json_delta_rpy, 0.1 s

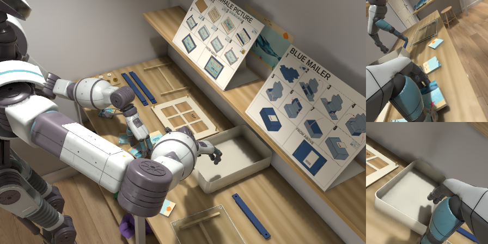R 621 -342 133, 0 1 -100, 100 1 0, 119, tips 21 -14 152, 30 130 154, 6 130 155. L 464 -79 54, 0 -2 -100, -31 95 -2, 65, tips 21 -14 153, 34 -99 155, 9 -99 155. Base. Camera -12 -1177 1342, 39 62 -68, 87 -50 5

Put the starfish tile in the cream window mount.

{"left": {"position": {"x": 16.4, "y": 7.3, "z": 5.5}, "rotation": {"roll": -0.1, "pitch": -0.3, "yaw": 4.3}, "grip": 0.42}}
